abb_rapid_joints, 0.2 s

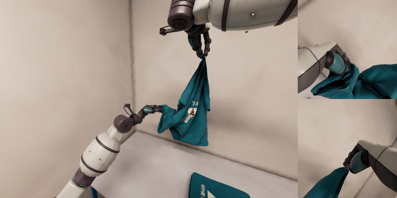R joints 148 22 -102 93 -124 100 -94, 721 -64 880, 56 -33 -76, 66 -39 64, 0, tips 18 51 152, 30 58 154, 5 66 154. L joints 42 32 -12 116 55 -40 90, 734 129 565, 29 -95 10, -96 -29 2, 0, tips 22 -46 154, 31 -65 156, 6 -63 154. Torso joints 555. Base. Head 17 14. Camera 136 28 785, 93 29 -25, 30 -96 0
T_ROB_R: MoveAbsJ [148.1,22.4,-101.5,92.9,-123.7,99.9,-94.2], vmax, fine, tool0;
T_ROB_R: g_MoveTo 0.0;
T_ROB_R: Set_thumb [18.2,51.3,152.2];
T_ROB_R: Set_index [30.4,58.3,153.5];
T_ROB_R: Set_middle [5.0,65.6,153.6];
T_ROB_L: MoveAbsJ [41.6,31.9,-11.6,115.7,55.0,-40.3,90.3], vmax, fine, tool0;
T_ROB_L: g_MoveTo 0.0;
T_ROB_L: Set_thumb [22.3,-46.4,154.1];
T_ROB_L: Set_index [30.7,-65.4,155.8];
T_ROB_L: Set_middle [5.8,-62.9,154.4];
Set_torso [554.9];
Set_base [0.0,0.0,0.0];
Set_head [17.2,14.4];

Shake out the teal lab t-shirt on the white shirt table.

T_ROB_R: MoveAbsJ [147.4,26.6,-100.8,97.6,-124.2,96.2,-94.8], vmax, fine, tool0;
T_ROB_R: Set_thumb [26.2,82.9,136.9];
T_ROB_R: Set_index [27.8,37.1,142.8];
T_ROB_R: Set_middle [6.9,56.1,148.2];
T_ROB_L: MoveAbsJ [45.7,34.8,-10.5,116.5,51.4,-47.9,93.7], vmax, fine, tool0;
T_ROB_L: Set_thumb [26.0,-84.7,136.9];
T_ROB_L: Set_index [28.0,-37.8,142.6];
T_ROB_L: Set_middle [6.8,-52.0,148.4];
Set_base [0.0,-0.1,0.0];
